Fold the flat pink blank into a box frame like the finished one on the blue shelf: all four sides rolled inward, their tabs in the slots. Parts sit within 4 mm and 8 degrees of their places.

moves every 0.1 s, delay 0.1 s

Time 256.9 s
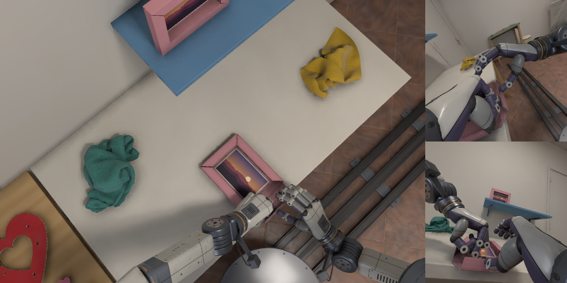C576 R544741263422544545486418555061t516509624i521584625m504585625r487585621l472587609e650700204 L535752258534594500433524430000t521456580i518455624m506456574r490460566l477461560e446665206

Rt501509500
Li498490503
Rt500505500
Rt499503500
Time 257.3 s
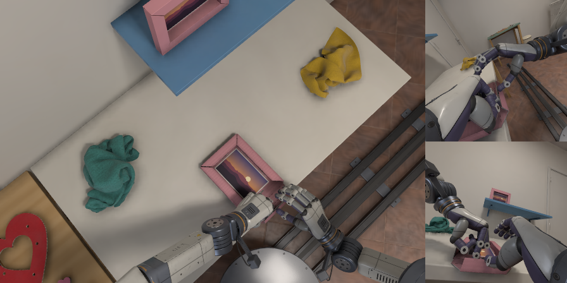C576 R544741263422543545486418555056t517514624i521584625m504585625r487585621l472587609e650700204 L535752258534594500433524430000t521456580i518455624m506456574r490460566l477461560e446665206

Rt499502500 Li498489503
R502502501t499501500
R506503497t498500500 L501522496i498488503
R510507492 L501522497
R511510490t498498500 L500521498
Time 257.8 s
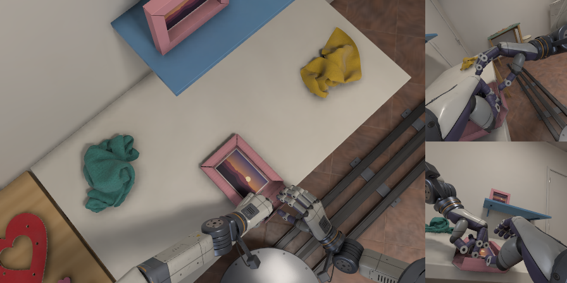C576 R545741262422543545486418555055t516514625i521584625m504585625r487585621l472587609e650699204 L535752257534594500433524430000t521456580i517454624m506456574r490460566l477461560e446665206

R511513488502500498500 L500519499i498489503
R509514485504500494500t500497500 L500515499
R507515482506499491500t500497500 L500509499497500501500
R505515479508499489500 L499500499496500500500i497487503
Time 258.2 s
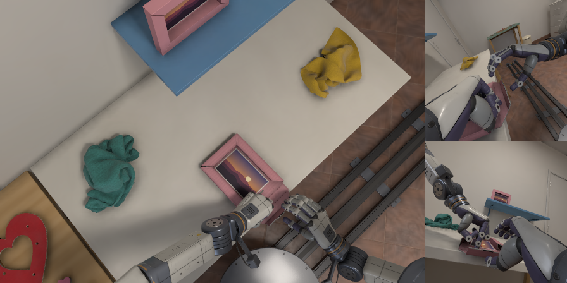C576 R549746256424545547482417552058t515512625i521584625m504585625r487585621l472587609e651697202 L535752257534594499433523430000t521456580i517453624m506456574r490460566l477461560e446664206

R507517479509499487500t500498500 L500495505495500497500
R511519480508499486500 L502493514494500495500i498489502
R511521485507499487500 L502497519492500492500i500502500
R506522491506499488500 L500503520489500489500i501506499e531486525
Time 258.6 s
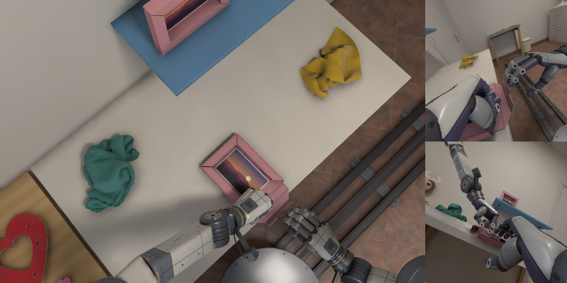C576 R553753248432553551467416542060t515510625i521584625m504585625r487585621l472587609e651695197 L535750260538592492434521428000t521456580i516445626m506456574r490460566l477461560e450658211

R498519498505500490500 L498510516489500490500i501506498e525502517
R491513503502501493500 L498517508e513515506
R489506505500502497500 L499520502498500498500e504523499
R492501504499501499500 L498520498i500498501e500521496
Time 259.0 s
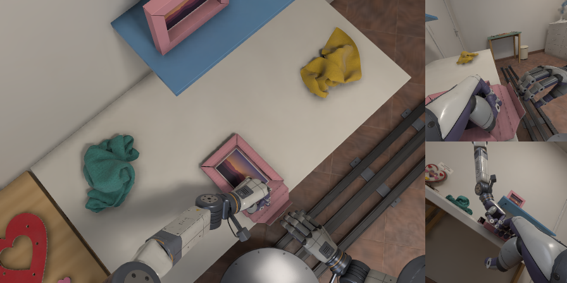C576 R552759248439557554457418538060t515509625i521584625m504585625r487585621l472587609e649696194 L536752265549586482436521426000t521456580i518456623m506456574r490460566l477461560e459656218

R494497506 L498521497i500499501e499519496
R494495509 L499522497i499498501e500516497
R494494510 L500522496i499496501e500516497
R493495510 Li498494502e500516496
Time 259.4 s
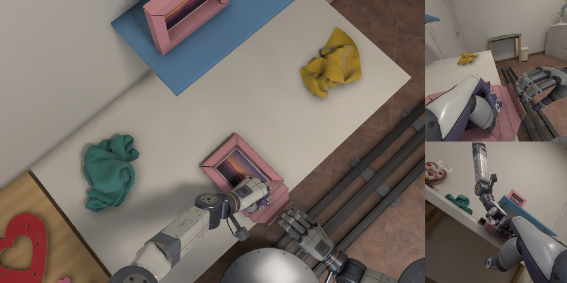C576 R549758249439558554457418539060t515509625i521584625m504584625r487585621l472587609e648698193 L536752266550585483437522426000t521456580i518457623m506456574r490460566l477461560e458659217

R492497510 Li498492503
R491500511 Li498491503e500516496
R491503511 L500522496i498494502
R491505511 Li498491503
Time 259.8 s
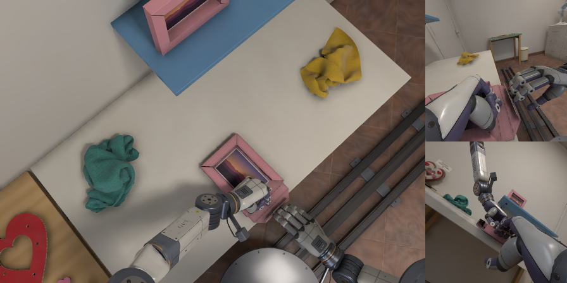C576 R547757252439558555457418539059t515509625i521584625m504583625r487585621l472587609e647699194 L536752266550585483437522426000t521456580i518456623m506456574r490460566l477461560e457660216

R492508510m501503501
R494510509m501505502 Li497490503
R496513506 Li497489503
R499514503m500501501 Li497488503
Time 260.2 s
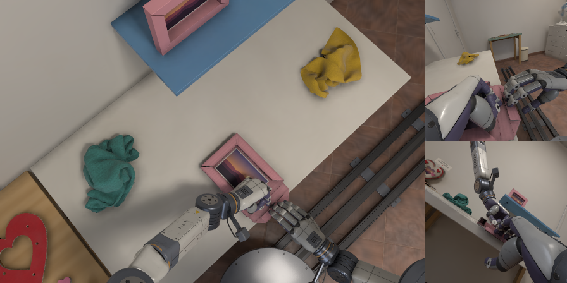C576 R544759255439557555458418538061t515509625i521585625m505586625r487585621l472587609e644702195 L536752266550585483437522426000t521456580i518456623m506456574r490460566l477461560e457661215

R500513502
Rm499497500 L500522496i497487504
Ri501495500m499495500r501498500
Ri501493501m500493500r501497500 Li497490503
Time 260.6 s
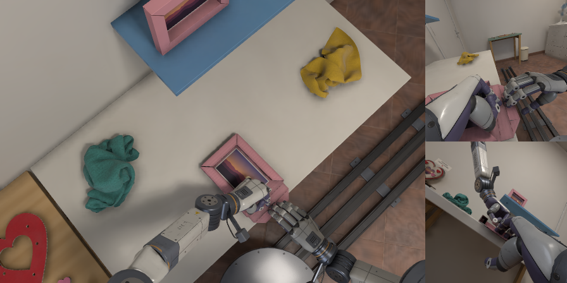C576 R544761255438556555459417537066t515509625i521589625m504591626r487587621l472587609e643704196 L536752265550585483437522426000t521456580i518455624m506456574r490460566l477461560e457661215

Ri501492501m500492500r501496500 Li497488503
R500507503m500491500 Li497487503
R501501502i500491500m499490500r500496500 L500521497
R504495500i500490500m499489499r500496500 L500519498e501513498
R507493497498499499500m499489499 Le500514496
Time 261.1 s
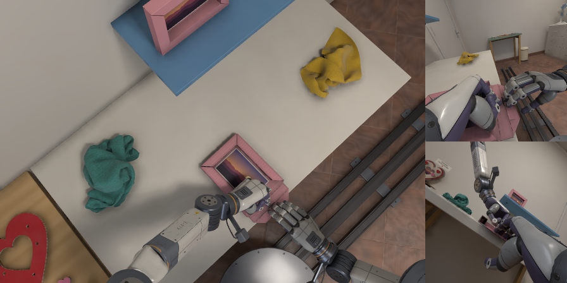C576 R544760255438556555458417538062t515509625i521586625m504587626r488584621l472587609e644703196 L536752265550585483437522426000t521456580i518454624m506456574r490460566l477461560e457661215

R510495493500499500500m500492499r500500501 L500518498i497486504
R513500489501500502500r500502500
R514507487502500503500i500504500m501498500
R511517490503500504500i500505500m500505500 L500519498i497486503
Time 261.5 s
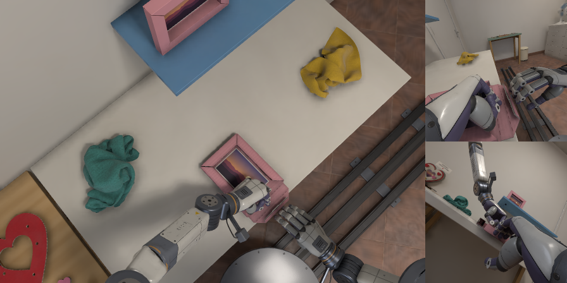C576 R548758251438555555459417537054t515509625i521579625m504578625r488584622l472587609e647700195 L536752265549585483437522426000t521456580i517454624m506456574r490460566l477461560e456661214

R506525495503500504500i500505500m500506500 L500521498i497485503e502514498
R498528504503500504500m500505500 L501522498498499502500e502518497
R491525511503500503500 L501523498498499501500
R486514516502500503500
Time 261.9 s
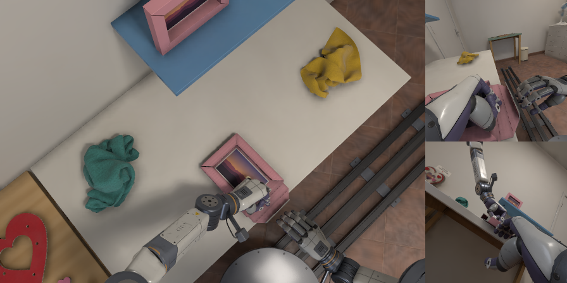C576 R550767249435549558464413532060t515509625i521584625m504583625r488585621l472587609e643704197 L536752265550585482437521425000t521456580i518454624m506456574r490460566l477461560e455662214

R486503517501500502500 L501523497499500502500i496484504
R491492513 L501523497498500502500
R496486508
R499483505m500503501 L501524497498500502500i496483504e504518498
